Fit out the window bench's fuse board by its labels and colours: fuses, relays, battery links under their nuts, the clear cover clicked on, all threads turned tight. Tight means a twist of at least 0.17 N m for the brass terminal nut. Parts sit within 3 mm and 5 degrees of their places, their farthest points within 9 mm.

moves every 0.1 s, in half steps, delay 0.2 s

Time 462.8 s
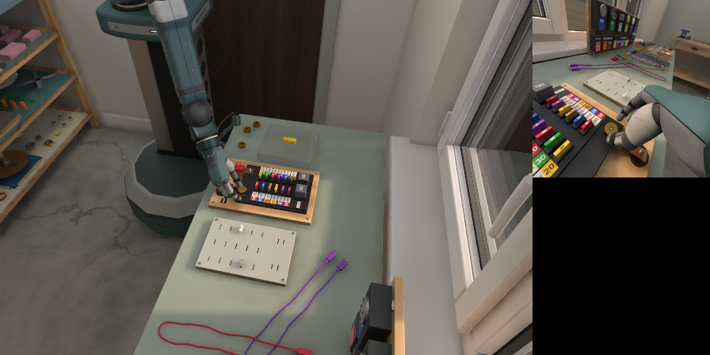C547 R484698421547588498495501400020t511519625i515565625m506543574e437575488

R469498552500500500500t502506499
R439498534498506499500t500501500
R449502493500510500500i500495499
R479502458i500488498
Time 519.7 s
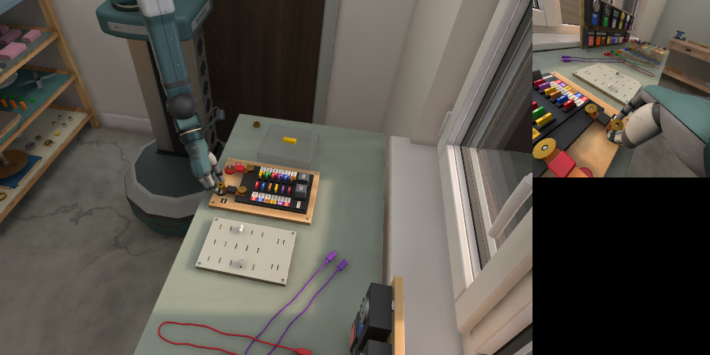C547 R469697428542591497493500400013t516527625i515567626m506544571e432569487

R500498500499488513500
R510500498500488509500
R527500492500492504500m500499501
R530500500500494500500
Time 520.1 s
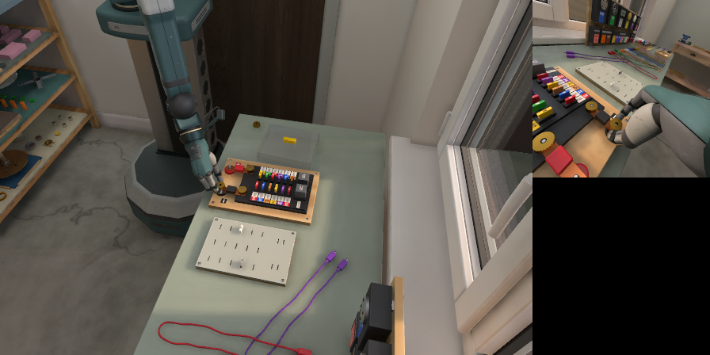C547 R469697428536593500500500400013t515527625i515567626m506544573e432569488

R516498518500496500500
R482500531500500500500
R446500533500506500500
R441502511500510500500i500492499
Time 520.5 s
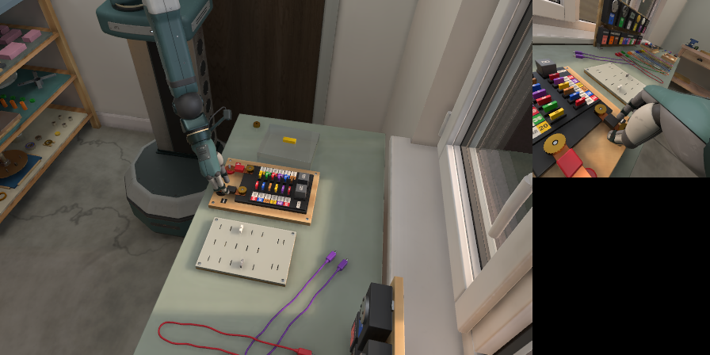C547 R473697428534594502505500400014t515527625i515570626m506543574e434569489

R463504469502510501500i500487498
R508500447502504501500i501489498
R552500455500494500500i500498499
R559500491500490500500i500502500
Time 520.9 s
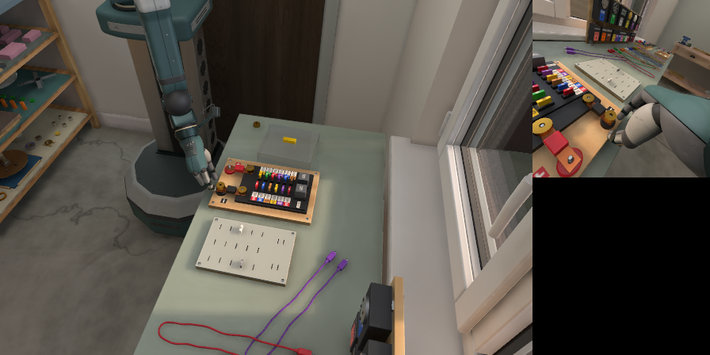C547 R464697429535594500499500400013t515527625i515567626m506543574e430567487

R535498530498492499500t508508499
R489502550t506511499
R443498545498506499500t502504499
R439502515500510500500t500501500
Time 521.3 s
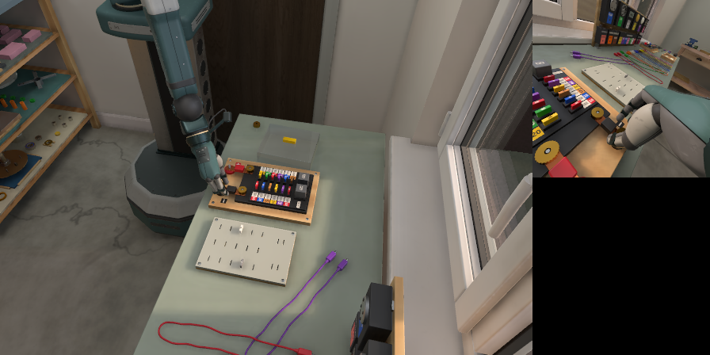C547 R474697427534594502504500400014t514525625i515565625m506543574e434570488

R465504471502508501500t499499500i500489498
R510500448i500492499
R552500455500496500500i500498500
R559498491500490500500i500501500
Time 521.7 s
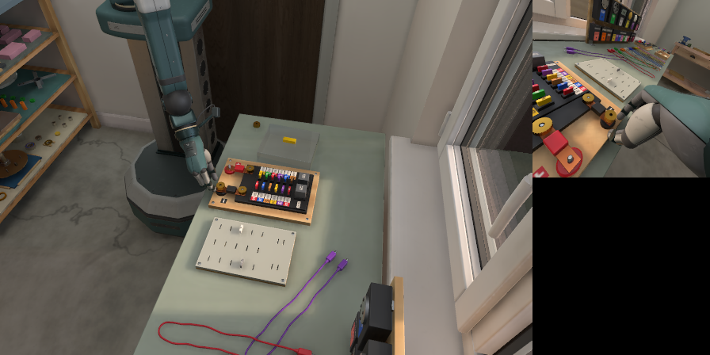C547 R464697429534594499500500400012t516528624i515567625m506543574e430568487

R535498530498492499500t508507500
R489500550t506511499i500501500
R443498545500506500500t502503500
R439502515502510501500t500501500
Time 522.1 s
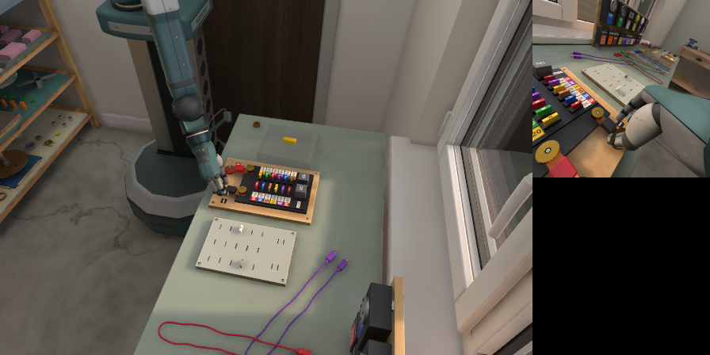C547 R474697427534594502504500400015t514525625i515566625m506543574e434570488

R465504470502508501500t499499500i500489499
R511500446i500492499
R552500455500494500500i500498500
R558498493500490500500
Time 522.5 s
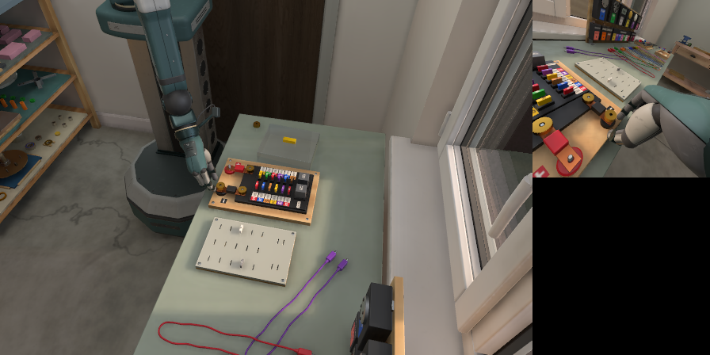C547 R464697429534594500500500400012t516528624i515568625m506543574e430567487

R535498530498492499500i500501500
R489502550498498499500t506511499
R443498545500506500500t502503500
R439500515502510501500t500501500
